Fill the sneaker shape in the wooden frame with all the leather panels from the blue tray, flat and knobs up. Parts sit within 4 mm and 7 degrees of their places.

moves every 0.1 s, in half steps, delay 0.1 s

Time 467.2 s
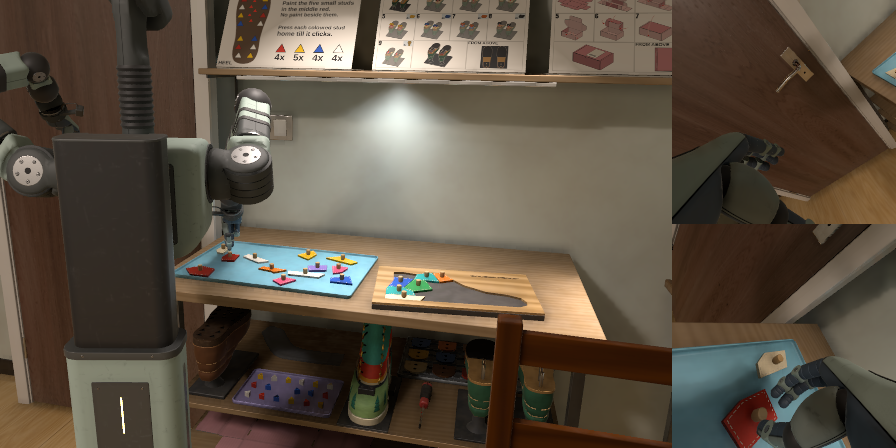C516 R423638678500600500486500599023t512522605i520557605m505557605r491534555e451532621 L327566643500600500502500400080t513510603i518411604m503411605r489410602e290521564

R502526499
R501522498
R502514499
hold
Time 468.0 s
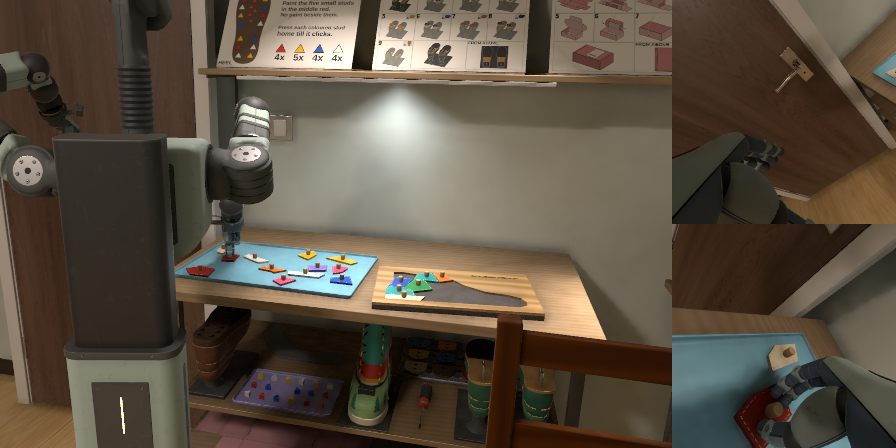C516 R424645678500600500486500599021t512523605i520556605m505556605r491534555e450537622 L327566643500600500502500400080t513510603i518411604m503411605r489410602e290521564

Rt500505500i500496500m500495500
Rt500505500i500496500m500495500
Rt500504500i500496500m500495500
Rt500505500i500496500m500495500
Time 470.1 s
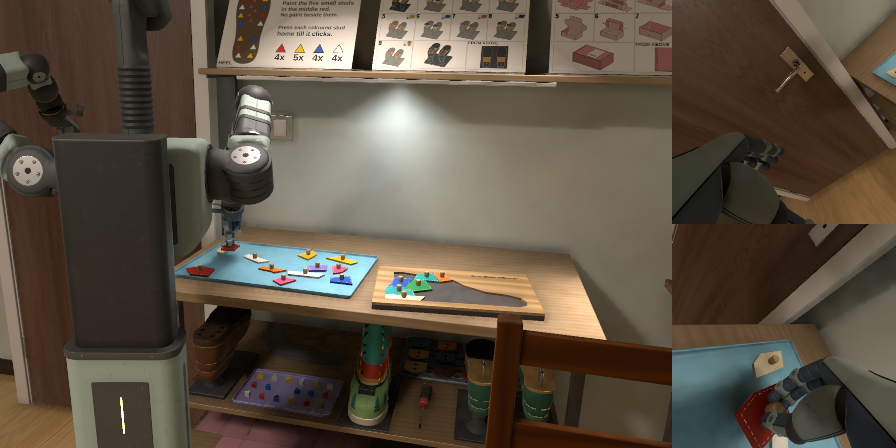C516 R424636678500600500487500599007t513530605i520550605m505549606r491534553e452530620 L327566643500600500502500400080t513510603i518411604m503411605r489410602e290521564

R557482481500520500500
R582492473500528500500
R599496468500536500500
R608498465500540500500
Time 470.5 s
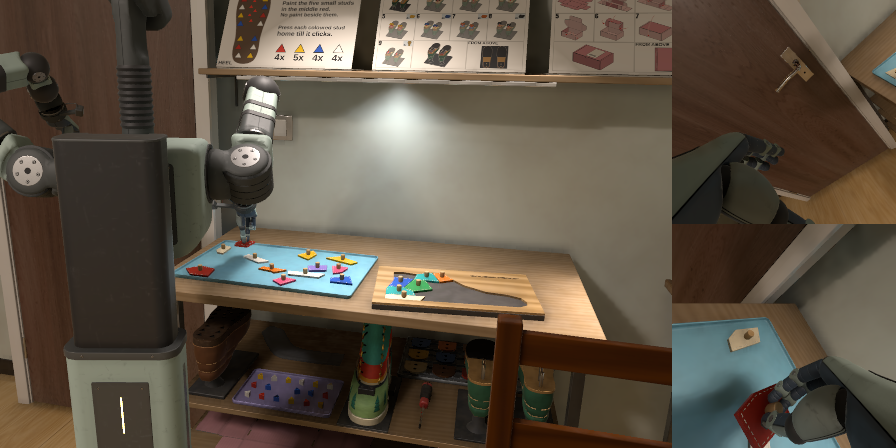C516 R438632673500600500505500600007t513530605i520550605m505549606r491534553e457525617 L327566643500600500502500400080t513510603i518411604m503411605r489410602e290521564

R612500462499542498500e551492491
R614498461498542499500e553494488
R614498463498542501500
R614500463500542500500
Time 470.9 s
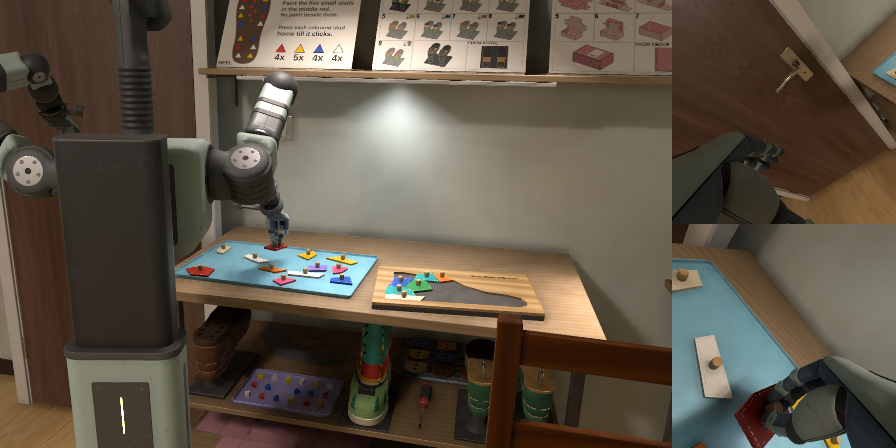C516 R460632666500600499532501595007t513530605i520550605m505549606r491534553e468522614 L327566643500600500502500400080t513510603i518411604m503411605r489410602e290521564

R614500463499542498500
R614498461498542499500
R614498461498542499500
R614500461499542498500
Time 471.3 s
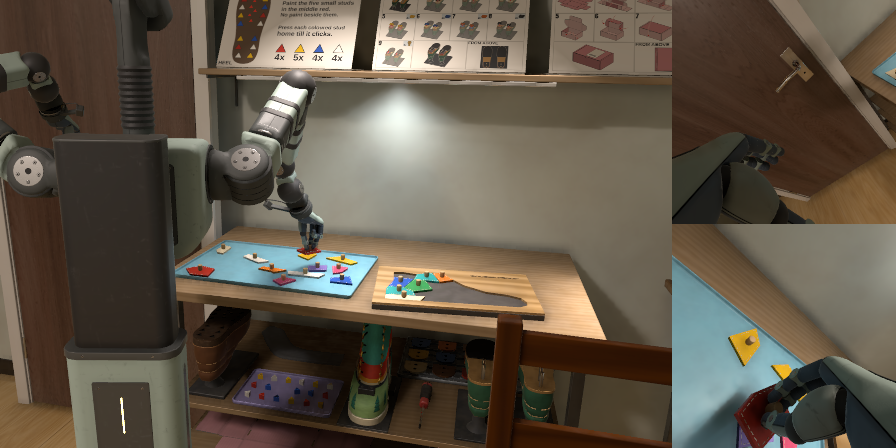C516 R485632658499600498560502580007t513530605i520550605m505549606r491534553e479521610 L327566643500600500502500400080t513510603i518411604m503411605r489410602e290521564

R614500463499542498500
R612498464499542498500
R612498464499542498500
R614498463499542498500
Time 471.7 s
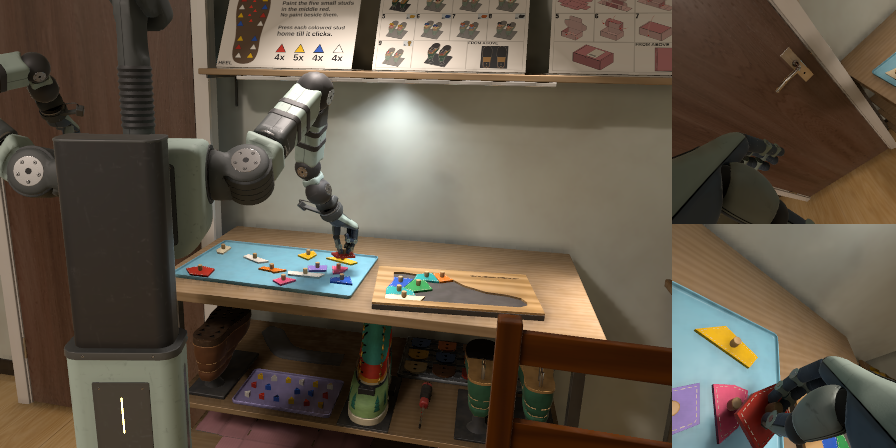C516 R513632649500600498585502553007t513530605i520550605m505549606r491534553e489521606 L327566643500600500502500400080t513510603i518411604m503411605r489410602e290521565

R612500464499542498500
R610500464498542499500
R604502464498540499500e540526486
R591510468499534498500
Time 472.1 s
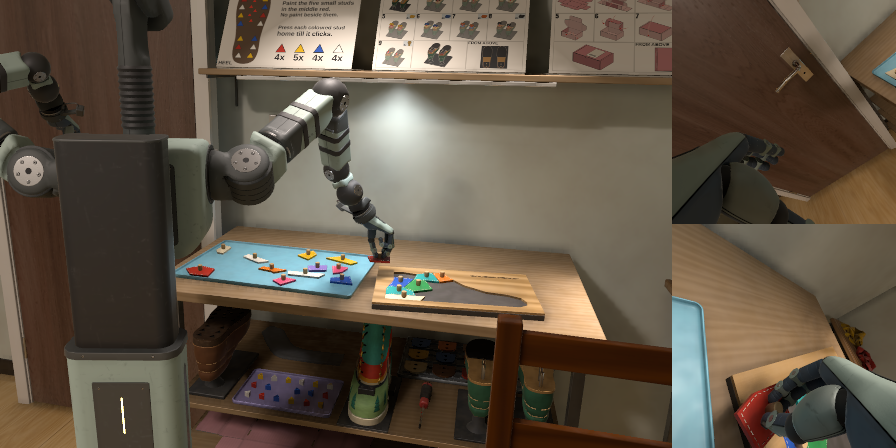C516 R537632641499600497597502524007t513530605i520550605m505549606r491534553e498525602 L327566643500600500502500400080t513510603i518411604m503411605r489410602e290521565

R573518473499528498500
R547524483500518500500
R526528490500510500500
R511522495
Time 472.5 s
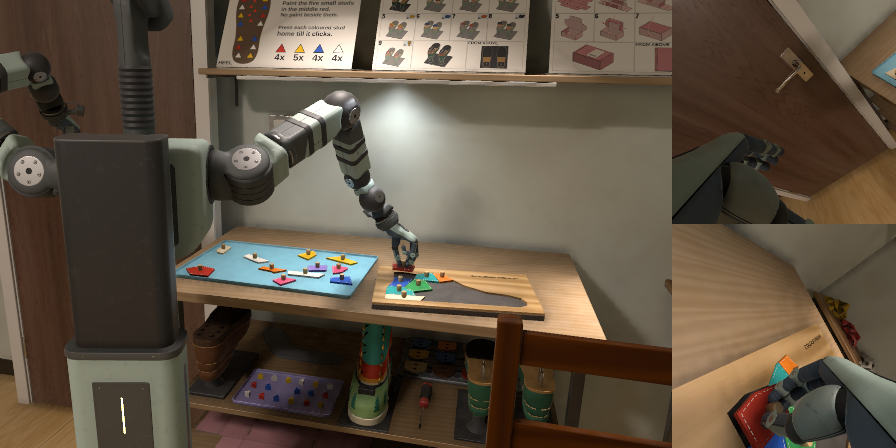C516 R551637636499600497600502506007t513530605i520550605m505549606r491534553e504532601 L327566643500600500502500400080t513510603i518411604m503411605r489410602e290521565

R501512498
R498504499
hold
hold
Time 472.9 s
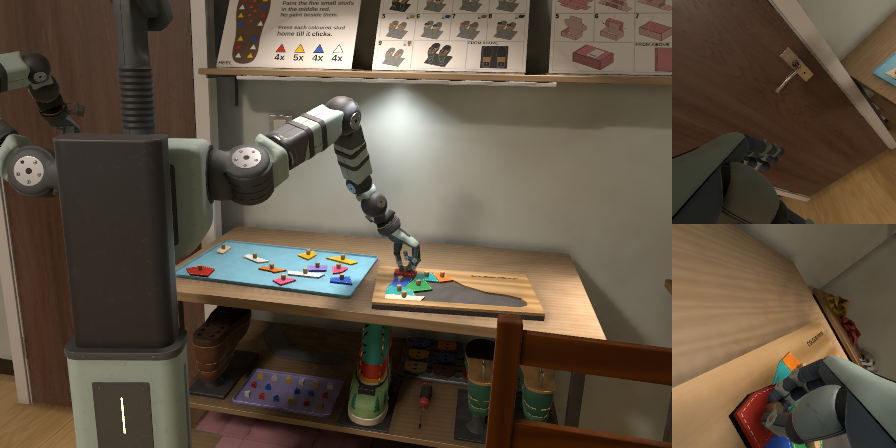C516 R552639636499600496600501505007t513530605i520550605m505549606r491534553e505535602 L327566643500600500502500400080t513510603i518411604m503411605r489410602e290521565

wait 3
R498498499
hold
R498498499
hold
hold
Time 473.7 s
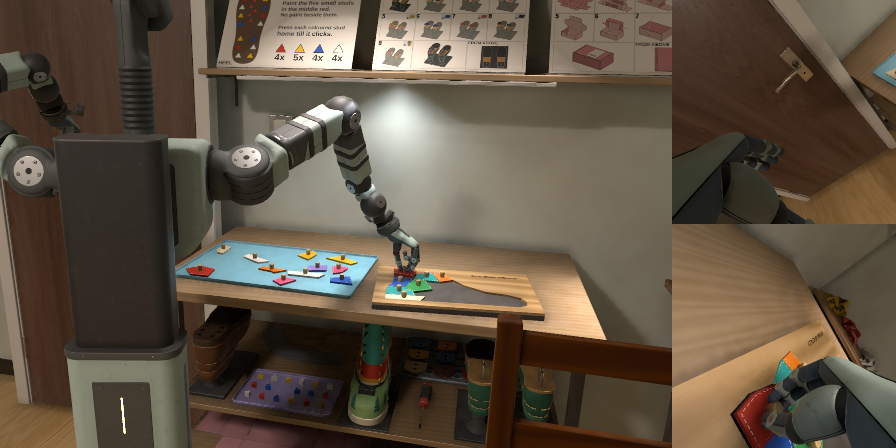C516 R552639636499600496600501505007t513530605i520550605m505549606r491534553e505535602 L327566643500600500502500400080t513510603i518411604m503411605r489410602e290521565

hold
R501500498
R501502498500498500500
R499506498
R499506498
R499506498
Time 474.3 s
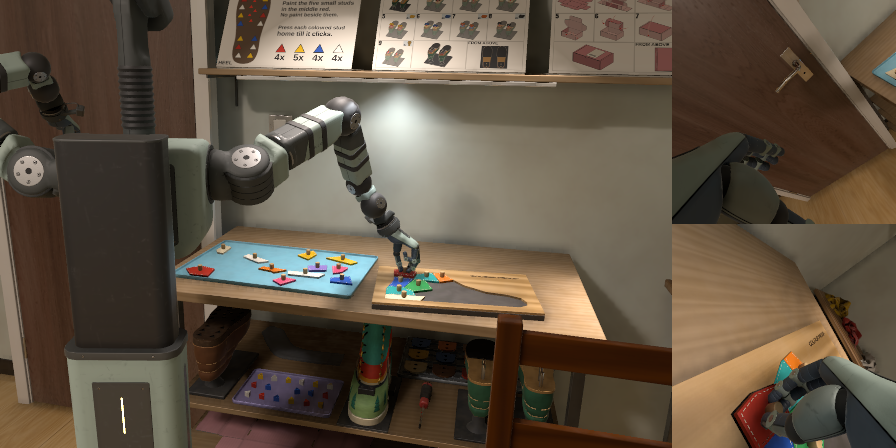C516 R552640636499600496600501506007t513530605i520550605m505549606r491534553e505536602 L327566643500600500502500400080t513510603i518411604m503411605r489410602e290521565

R499504498
R499504498
hold
R499502498
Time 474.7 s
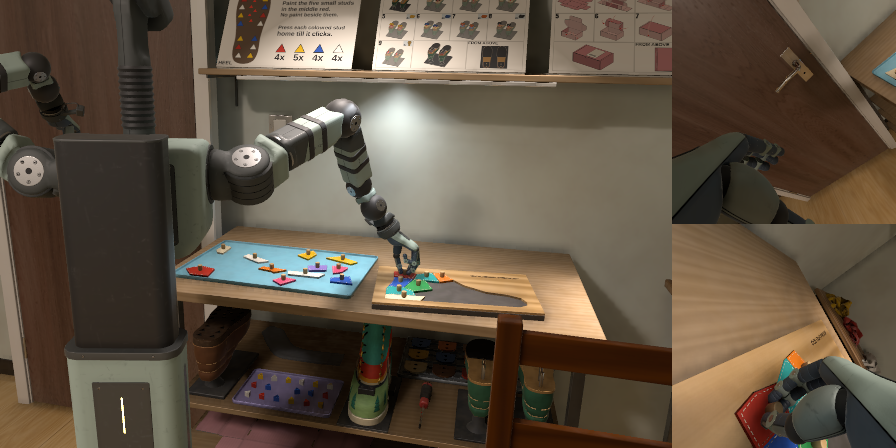C516 R552642636499600496600501506007t513530605i520550605m505549606r491534553e505537603 L327566643500600500502500400080t513510603i518411604m503411605r489410602e290521565

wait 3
R499500498t500502499m500498499
Rt499500500i500499500m500499500
Rt500499500i500501500m500501500
hold
R499494498t500499500i500502500m500502500
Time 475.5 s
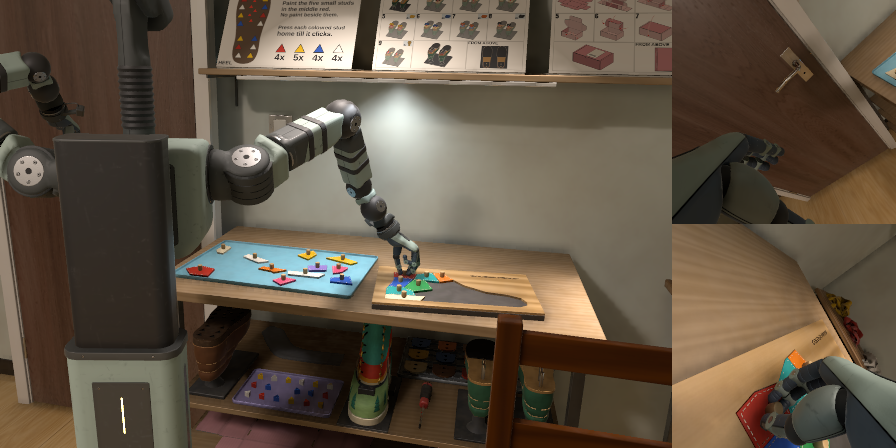C516 R552642636499600496600501506009t512528605i520550605m505549606r491534553e505537603 L327566643500600500502500400080t513510603i518411604m503411605r489410602e290521565

R498484499t500498500i500502500m500502500
R494470502500498500500t500495500i500505500m500506500
R487464504500492500500t500493499i500507500m500507499r500500501
R466470512500480500500t500495499r500500502
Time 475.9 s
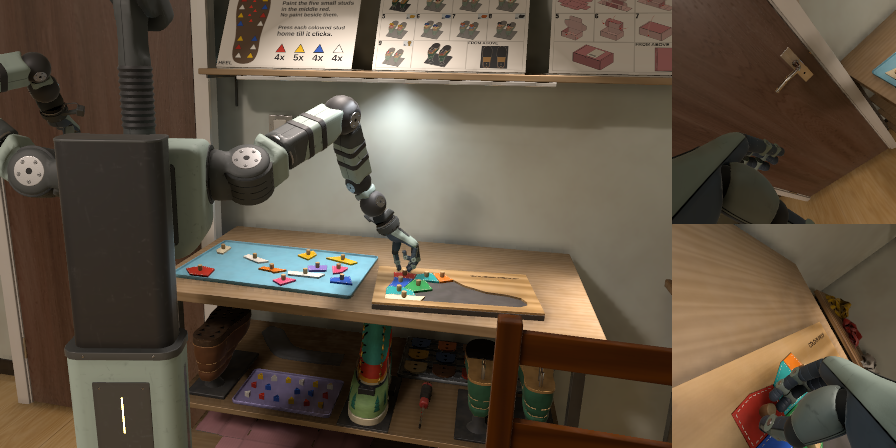C516 R551638637499600496600501508016t512525605i520554605m506553606r491534553e505534602 L327566643500600500502500400080t513510603i518411604m503411605r489410602e290521565

R444480521502468501500i500503500
R418490533502456501500i500499500
R402496541501446502500
R391498546501438502500m500499500
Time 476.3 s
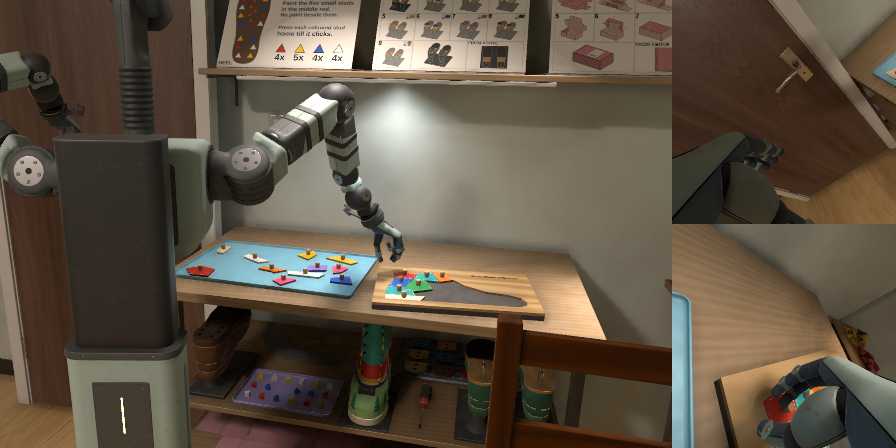C516 R537635643499600497594502535023t512522604i520557605m506557605r491534555e501528601 L327566643500600500502500400080t513510603i518411604m503411605r489410602e290521565

R385498548503434503500
R383498548503434503500
R384498550503434503500
R384500550501434504500t500501500
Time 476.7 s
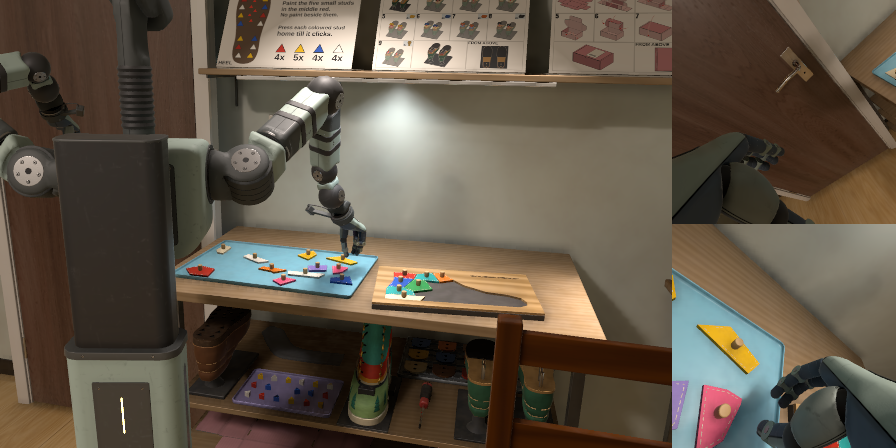C516 R512634654500600497566502575022t512521604i520556605m506556605r491534555e495524603 L327566643500600500502500400080t513510603i518411604m503411605r489410602e290521565

R383500548501434502500
R383498548502434501500
R384498550503434503500
R385498550501434504500
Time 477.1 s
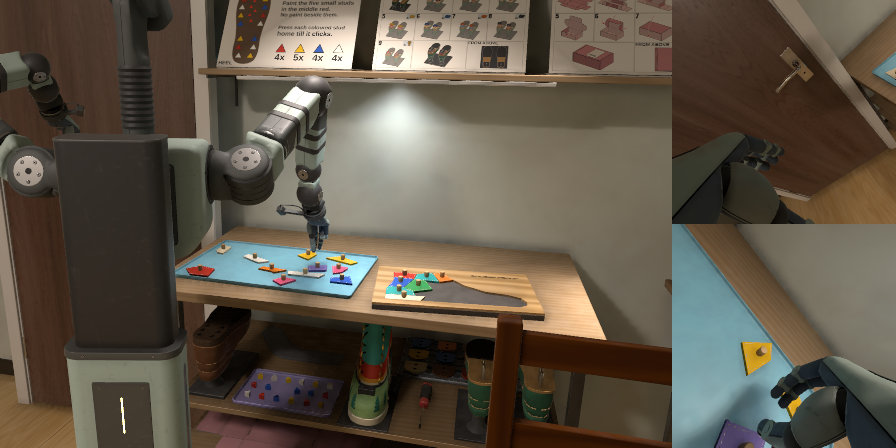C516 R486635666500600498522502598021t512522604i520556605m506556605r491534555e488524608 L327566643500600500502500400080t513510603i518411604m503411605r489410602e290521565

R385498550501434502500
R385498550502434501500
R385498550503434503500
R384498550501434504500
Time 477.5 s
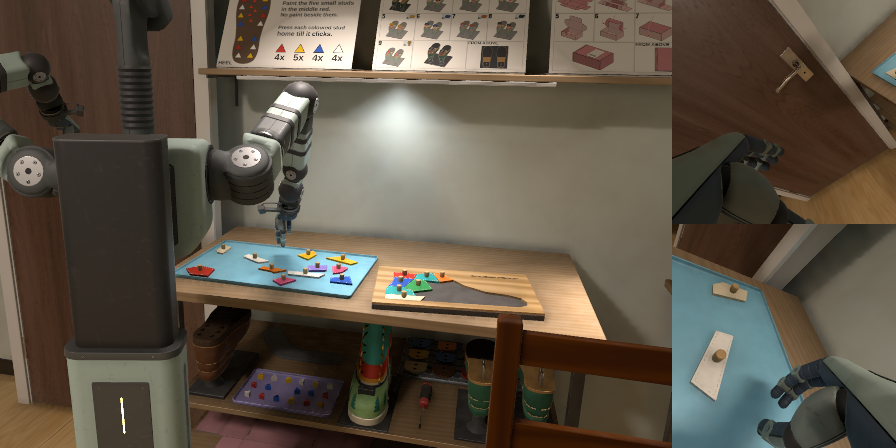C516 R461635677500600499472501596021t512522604i520556605m506556605r491534555e480527614 L327566643500600500502500400080t513510603i518411604m503411605r489410602e290521564

R385500550501434502500
R387500547502434501500
R389498547502436501500
R398500544502444501500
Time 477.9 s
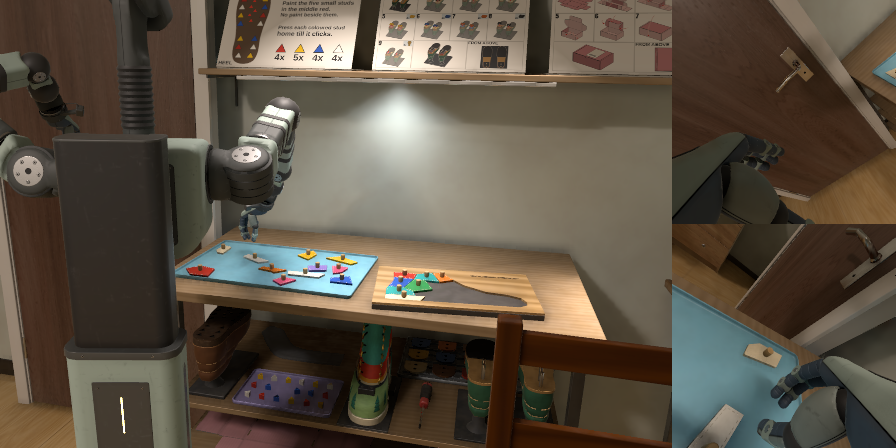C516 R435635688500600499429501570021t512522604i520556605m506556605r491534555e469537621 L327566643500600500502500400080t513510603i518411604m503411605r489410602e290521564

R414504539501450502500
R434508531501462502500
R454512520502474501500
R476510510502484501500
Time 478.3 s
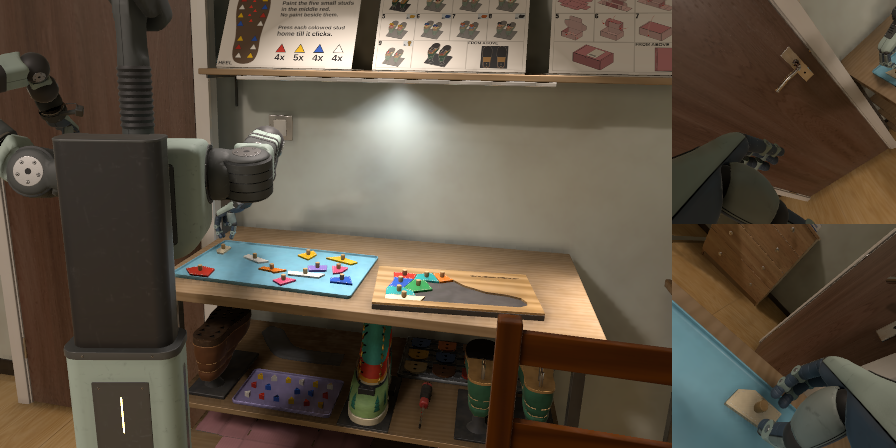C516 R418636696500600499410501544021t512522604i520556605m506556605r491534555e458555626 L327566643500600500502500400080t513510603i518411604m503411605r489410602e290521564

R492506502
hold
hold
hold
hold
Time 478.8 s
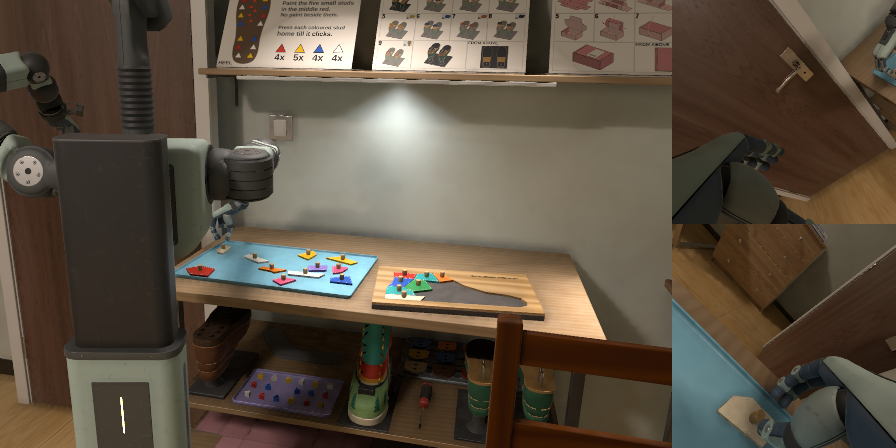C516 R415638698500600500407500538021t512522604i520556605m506556605r491534555e456563627 L327566643500600500502500400080t513510603i518411604m503411605r489410602e290521564

hold
R505498496
hold
hold
hold
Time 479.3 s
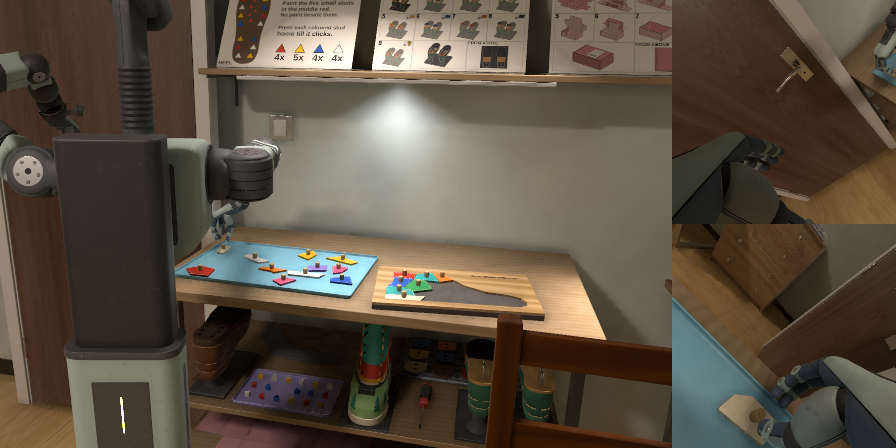C516 R415638698500600500408500538021t512522604i520556605m506556605r491534555e456563627 L327566643500600500502500400080t513510603i518411604m503411605r489410602e290521564

R503506495
R503514495
R503522497
R503526497
R503522497
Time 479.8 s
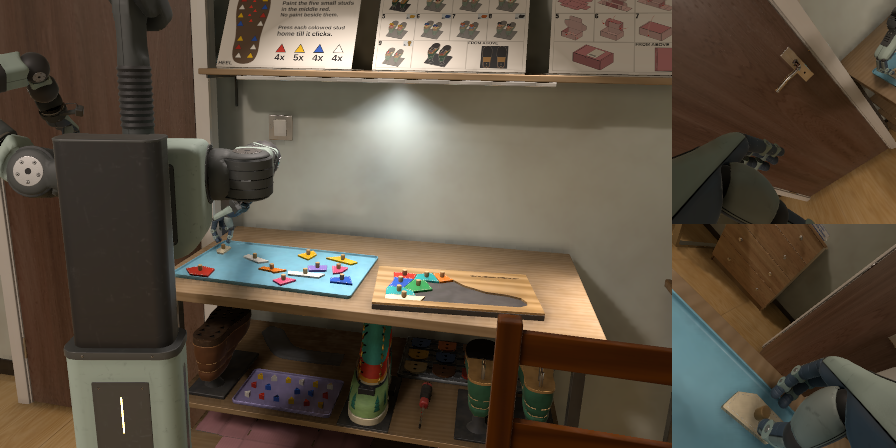C516 R415641698500600500408500538021t512522604i520556605m506556605r491534555e456566627 L327566643500600500502500400080t513510603i518411604m503411605r489410602e290521564

R501514496
hold
R501500496
Rt500501500i500499500m500498500
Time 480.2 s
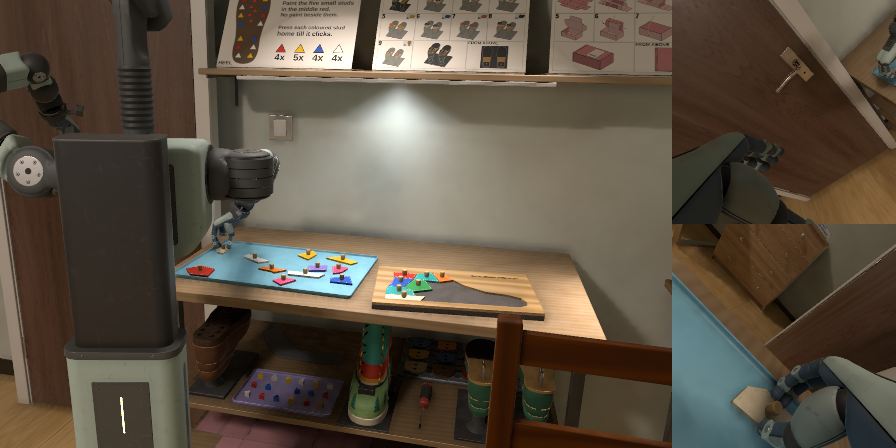C516 R415645697500600500407500538021t512522604i520556605m506556605r491534555e455570626 L327566643500600500502500400080t513510603i518411604m503411605r489410602e290521564

Rt500504500i500496500m500495500
hold
Rt500504500i500496500m500495500
Rt500504500i500496500m500495500
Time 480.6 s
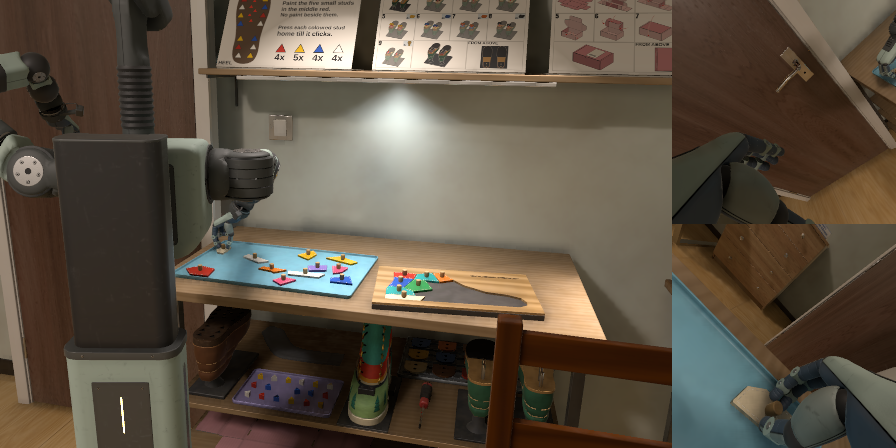C516 R415645697500600500408500538014t513526604i520553605m505552605r491534555e455570626 L327566643500600500502500400080t513510603i518411604m503411605r489410602e290521564

Rt500504500i500496500m500495500
Rt500504500i500496500m500495500
Rt500499500i500495500m500499500
Rt500502499i500499500m500498499
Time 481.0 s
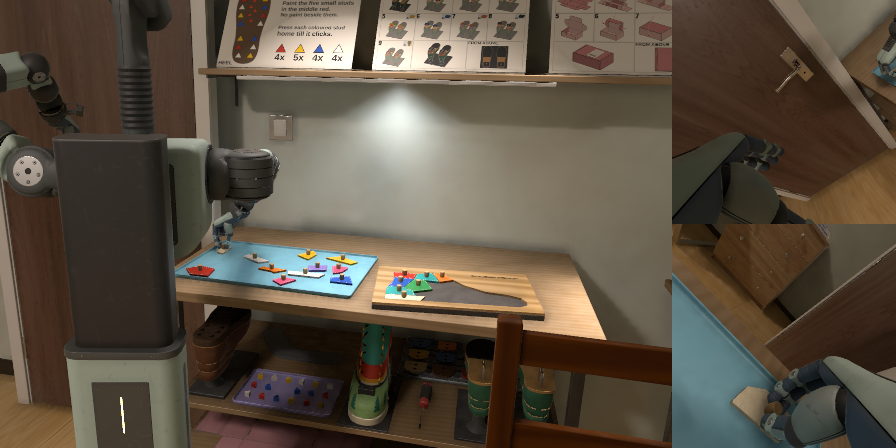C516 R415645698500600500408500538008t513528605i520550605m506548606r491534555e455570626 L327566643500600500502500400080t513510603i518411604m503411605r489410602e290521564

Rr500500499
Ri499501499
R503490497m500499500
R503482497r500500499
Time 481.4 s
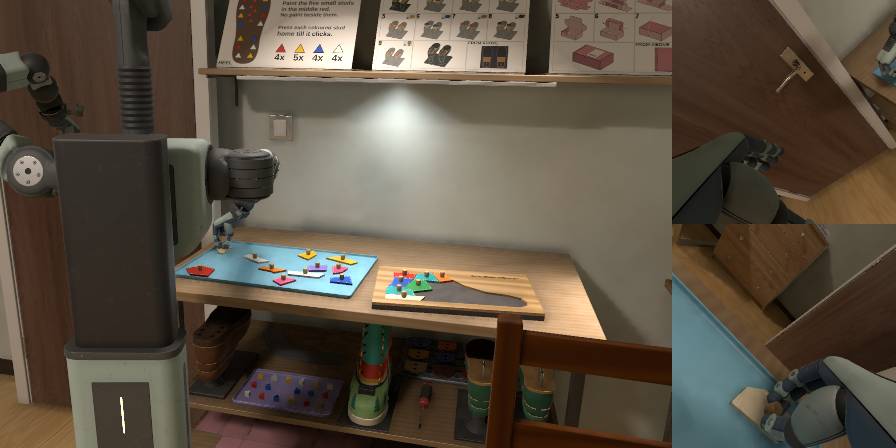C516 R415645697500600500408500538008t513528604i520549605m506547605r491534554e455570626 L327566643500600500502500400080t513510603i518411604m503411605r489410602e290521564

R501474496
R500470494
R501478498
R503492497
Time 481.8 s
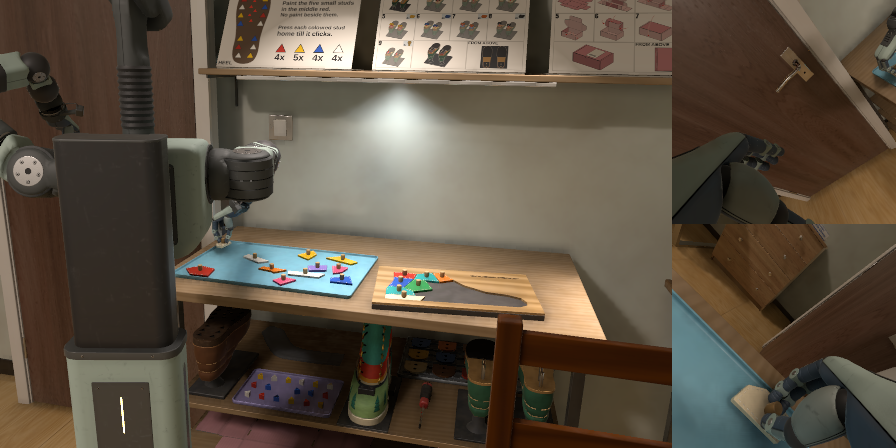C516 R415640697500600500408500538008t513528604i520550605m506547606r491534554e456564627 L327566643500600500502500400080t513510603i518411604m503411605r489410602e290521564

hold
hold
R501484496
R501470496
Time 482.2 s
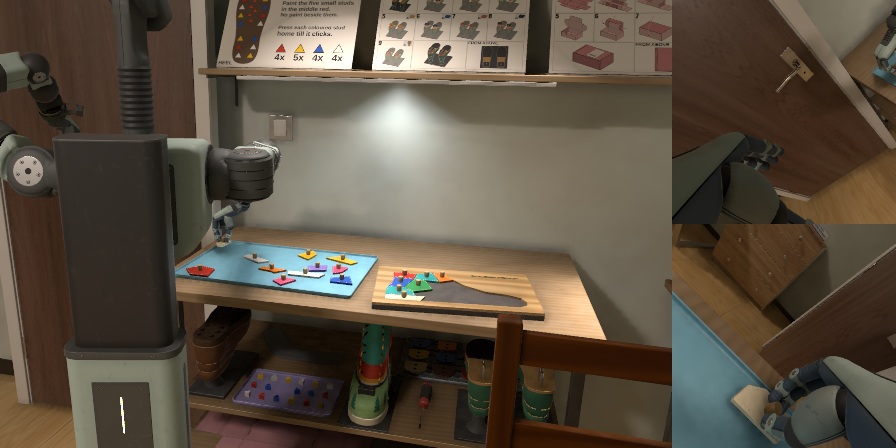C516 R416639698500600500408500538008t513528604i520550605m506547606r491534554e456564627 L327566643500600500502500400080t513510603i518411604m503411605r489410602e290521564

R501460498
R503460495
R503472495
hold
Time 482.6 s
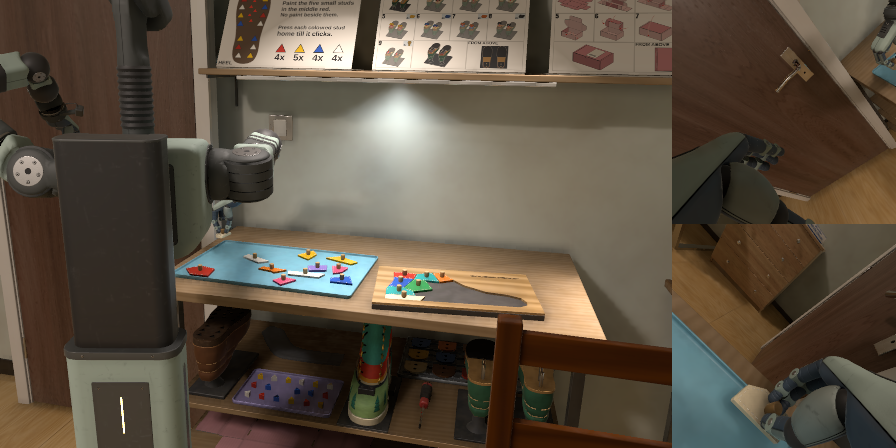C516 R415631697500600500408500538008t513528604i520550605m506547606r491534554e457557627 L327566643500600500502500400080t513510603i518411604m503411605r489410602e290521564

hold
hold
B500497499
B498486496
B497472493
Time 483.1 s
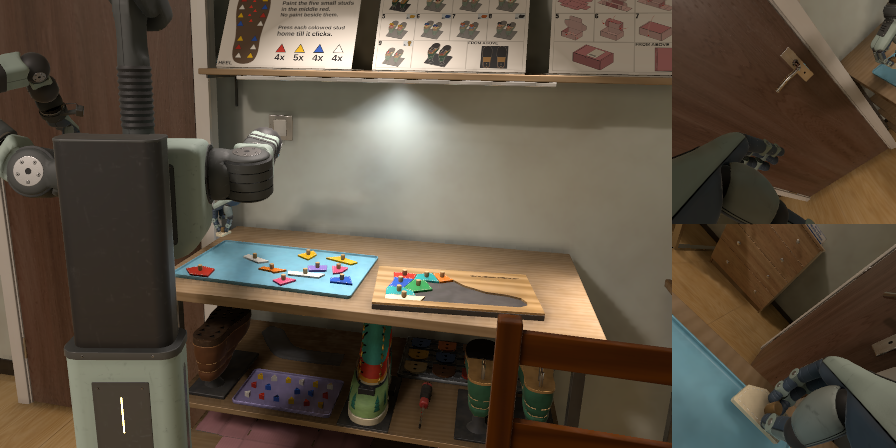C516 R416631697500600500408500538008t513528604i520550605m506547606r491534554e457556627 L327567644500600500502500400080t513510603i518411604m503411605r489410602e290521565

B495458489
R514498498 B494448486
B493443484
B493443485
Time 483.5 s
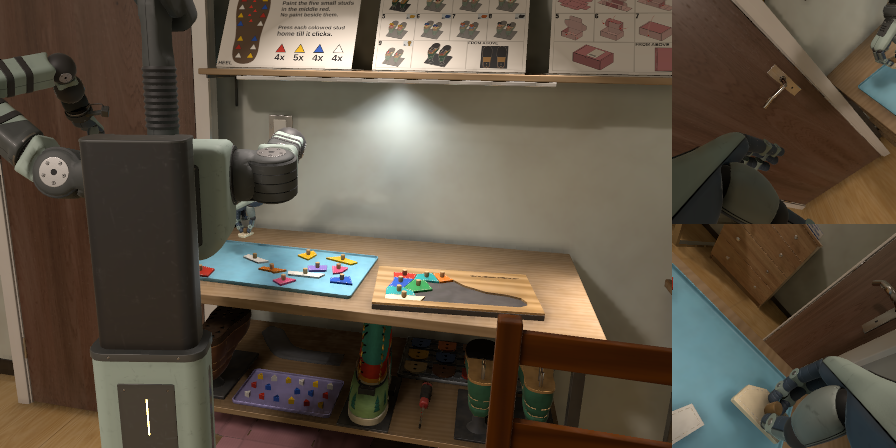C516 R438631695500600500409500541008t513528604i520550605m506547606r491534554e477556623 L347566644500600500499500400080t513510603i518411604m503411605r489410602e308520566

B493447486
B494455488
B496466490
B498480494
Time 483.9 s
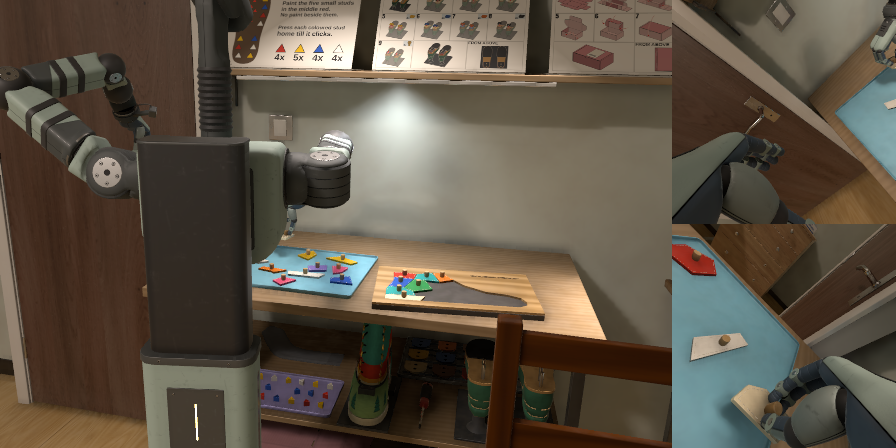C516 R468631691499600500411499545008t513528604i520550605m506547606r491534554e503556617 L376566643500600500494500400080t513510603i518411604m503411605r489410602e332521567

hold
hold
hold
hold
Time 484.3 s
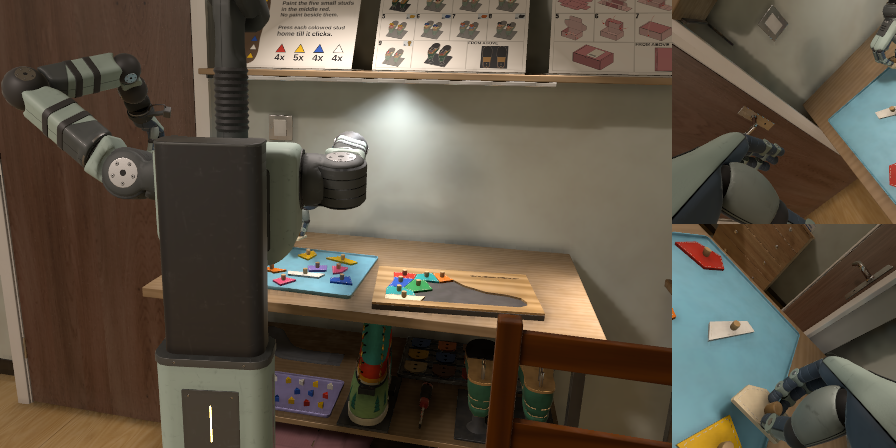C516 R475631690499600500411500546008t513528604i520550605m506547606r491534554e509557616 L382566644500600500493500400080t513510603i518411604m503411605r489410602e338521568

hold
hold
hold
hold
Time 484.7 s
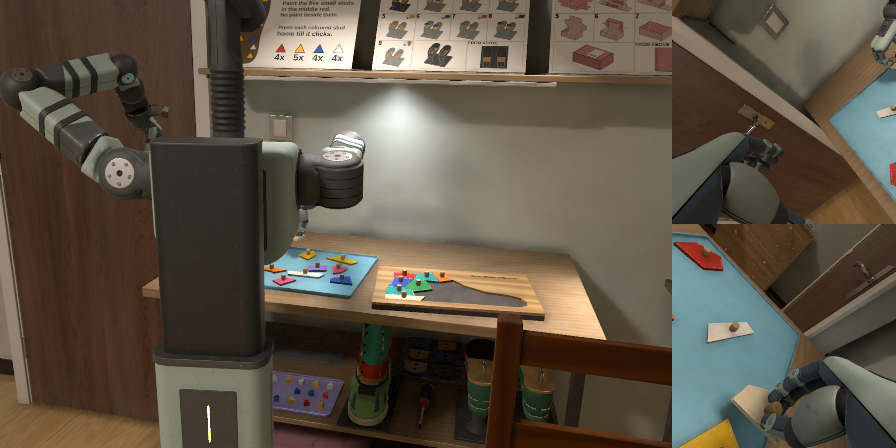C516 R474631690500600500411500546008t513528604i520550605m506547606r491534554e509556616 L381566643500600500493500400080t513510603i518411604m503411605r489410602e338521568

hold
hold
R508498491500506500500
R517498487500512500500
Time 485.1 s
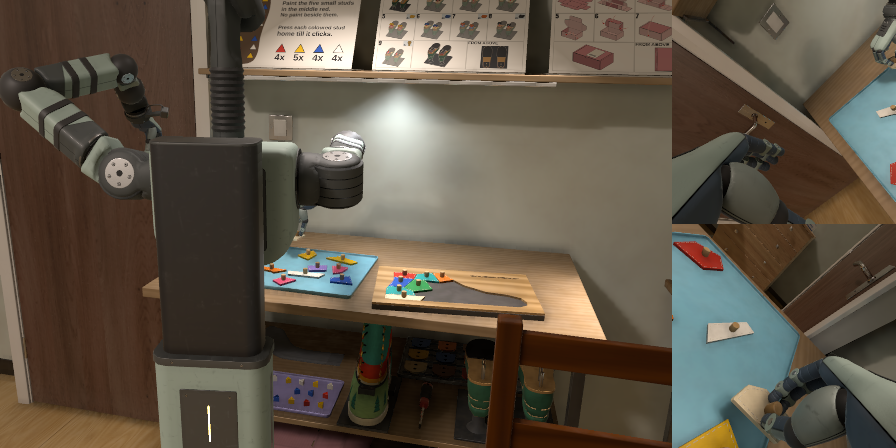C516 R474631690500600500411500546008t513528604i520550605m506547606r491534554e509556616 L381567643500600500493500400080t513510603i518411604m503411605r489410602e338521568

R529498479500524500500
R542500466500538500500
R556502456500550500500
R566502449500558500500
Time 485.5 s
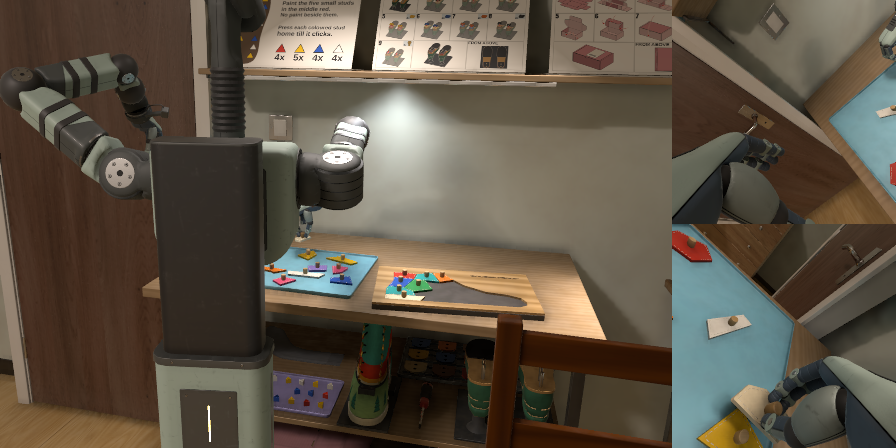C516 R480631686500600500421500561008t513528604i520550605m506547606r491534554e512545614 L381566644500600500493500400080t513510603i518411604m503411605r489410602e338521568

R571502445500562500500
R571502445499564498500
R571504445498566499500
R573504444498566501500
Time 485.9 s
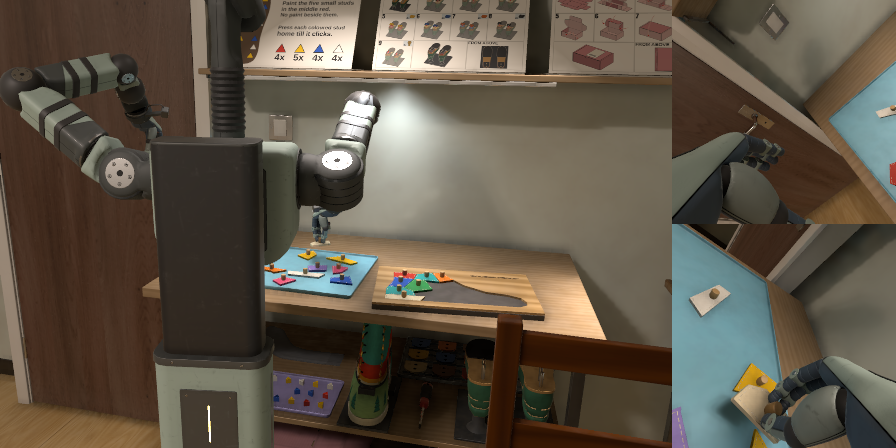C516 R495632675499600500457499590008t513528604i520550605m506547606r491534554e518531608 L381566643500600500493500400080t513510603i518411604m503411605r489410602e338521568

R574504446500566500500
R574504446499566498500
R572502447498566499500
R572502447498566499500
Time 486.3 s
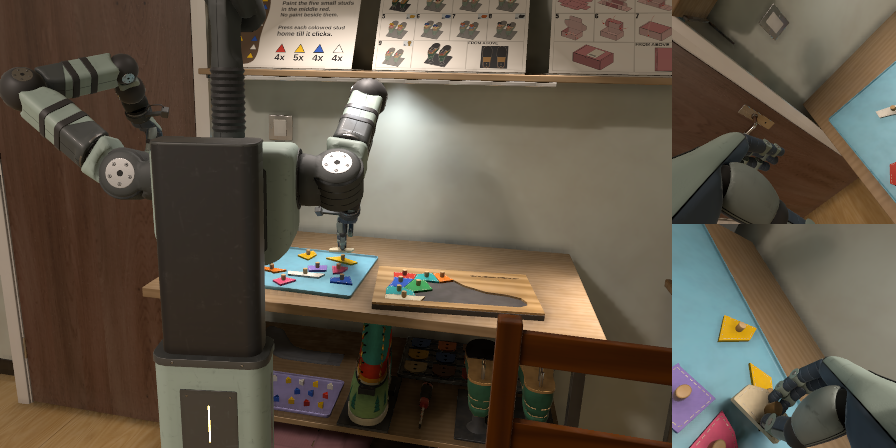C516 R511633663499600500506500600008t513528604i520550605m506547606r491534554e521524603 L381566643500600500493500400080t513510603i518411604m503411605r489410602e338521568

R572504447498566499500
R571504445498566499500
R572502447499566498500
R574504446499566498500
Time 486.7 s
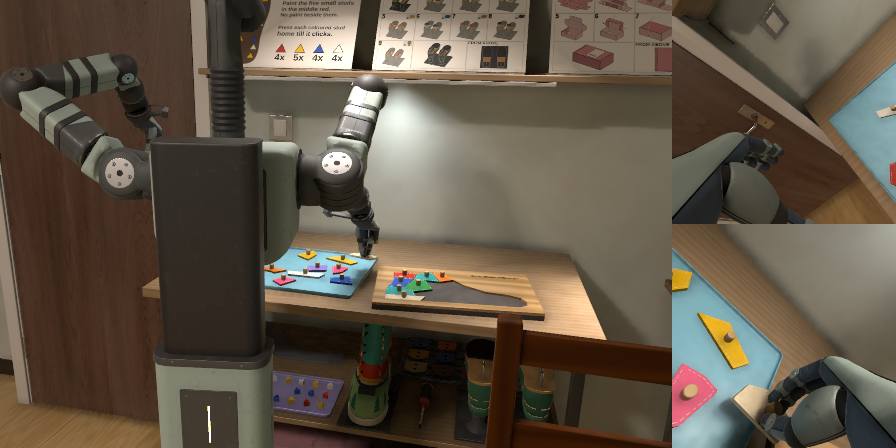C516 R526634651498600499553501585008t513528604i520550605m506547606r491534554e521522602 L381566643500600500493500400080t513510603i518411604m503411605r489410602e338521568

R574504446498566501500
R572504447498568501500e521514502
R572504447498568499500
R574504446498566499500
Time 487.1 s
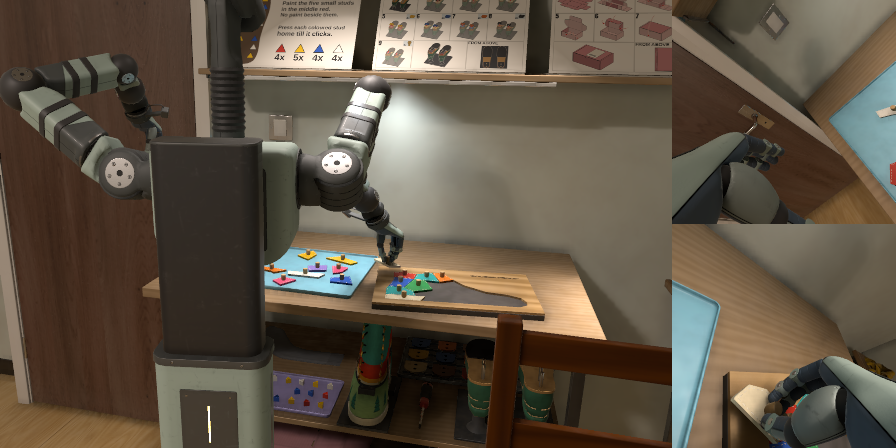C516 R542635640498600500587502549008t513528604i520550605m506547606r491534554e524523602 L381566643500600500493500400080t513510603i518411604m503411605r489410602e338521568

R572502447499566498500
R572502447499566498500
R572504447498566501500
R572504447498566501500
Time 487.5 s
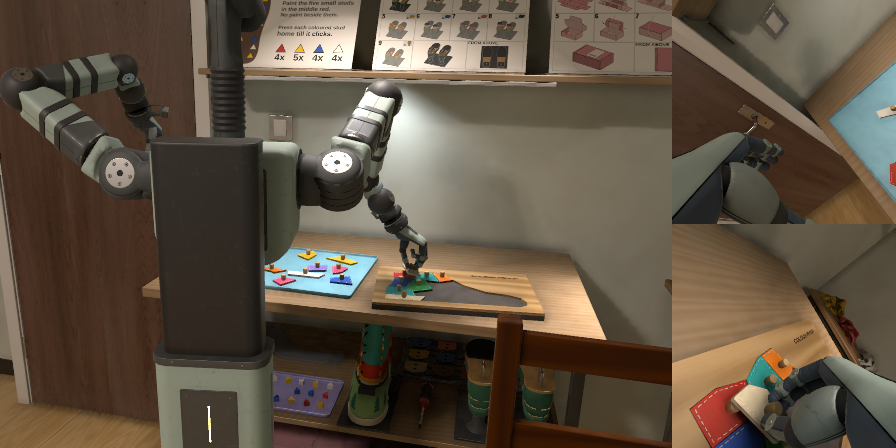C516 R557636628498600500600502500008t513528604i520550605m506547606r491534554e530526601 L381566643500600500493500400080t513510603i518411604m503411605r489410602e338521568

R572504447498566499500
R572504447498566499500
R572504447498564501500
R571504445498564501500
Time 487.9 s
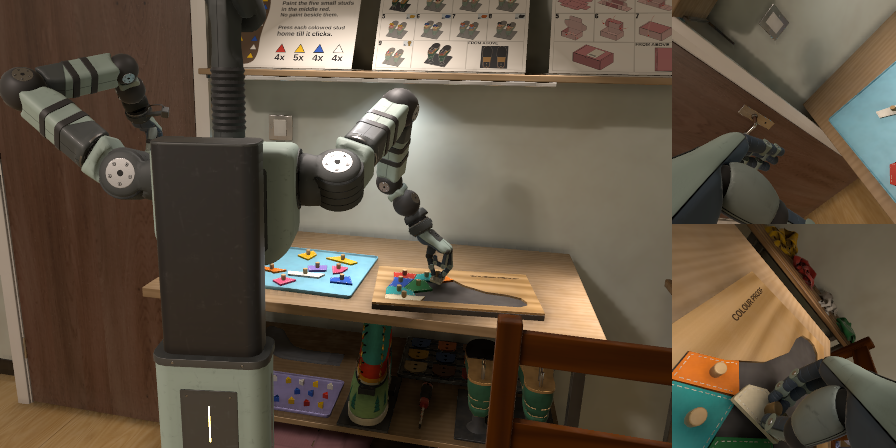C516 R573637617498600500588502452008t513528604i520550605m506547606r491534554e539530598 L381566643500600500493500400080t513510603i518411604m503411605r489410602e338521568

R572504447498566499500
R570502447498566499500
R570502447498566501500
R572504447498566501500
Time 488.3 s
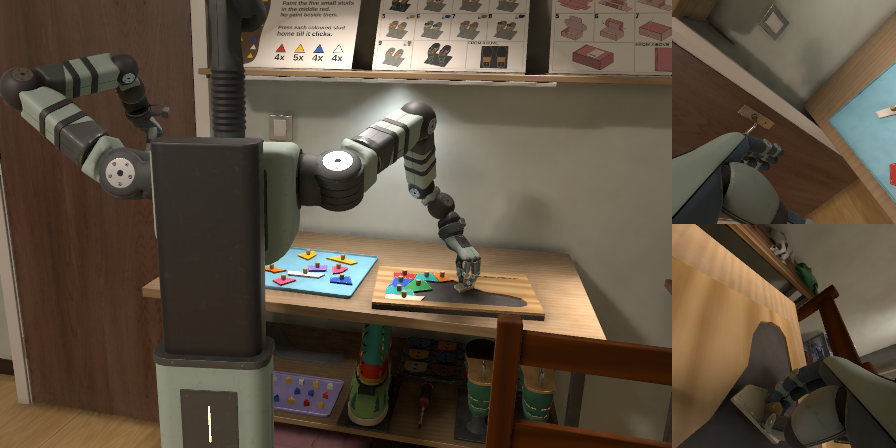C516 R587638606497600499559501419008t513528604i520550605m506547606r491534554e549538595 L382566643500600500493500400080t513510603i518411604m503411605r489410602e338521568

R570504447498564499500
R566504450498560499500
R558504457498552499500
R546502465498542501500
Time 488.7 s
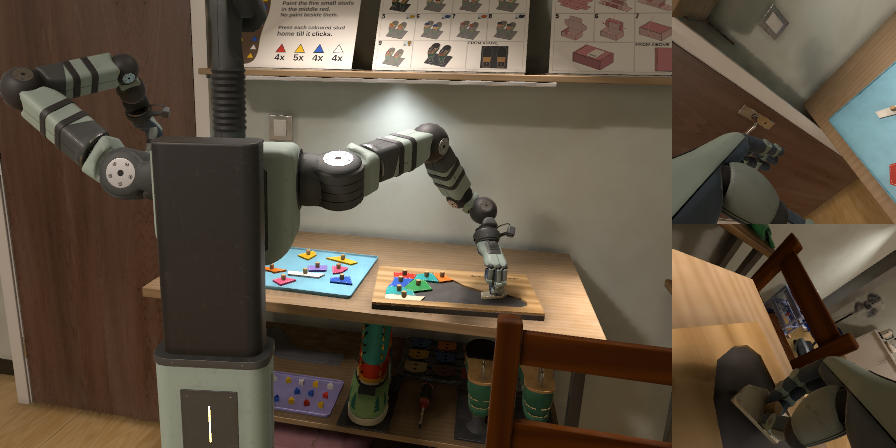C516 R604639594497600499508499400008t513528604i520550605m506547606r491534554e556551593 L382566643500600500493500400080t513510603i518411604m503411605r489410602e338521568

R528500477500528500500
R515500487500516500500
R505500494
hold
